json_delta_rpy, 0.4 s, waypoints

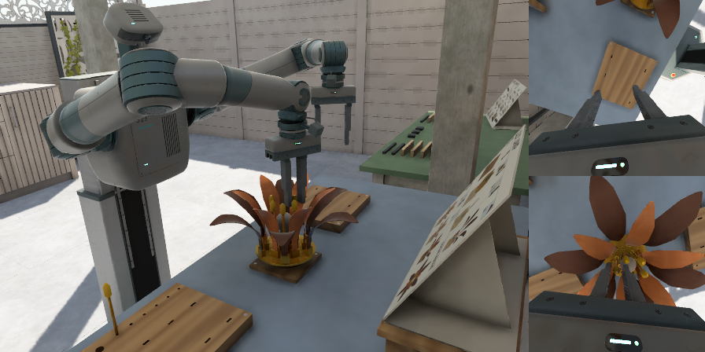R 571 23 175, 0 0 -100, -50 -86 0, 26. L 536 328 246, 0 0 -100, -87 -50 0, 73. Base. Camera 1031 -770 578, -53 77 -34, 83 55 -5

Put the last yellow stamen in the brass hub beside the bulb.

{"right": {"position": {"x": -9.2, "y": -24.0, "z": 82.8}, "rotation": {"roll": 0.0, "pitch": 0.0, "yaw": -2.5}}, "left": {"position": {"x": 0.0, "y": -0.1, "z": 0.1}, "rotation": {"roll": 0.1, "pitch": 0.0, "yaw": 0.0}}, "base": {"forward": -0.2, "left": 0.0, "turn_left": 0.0}}
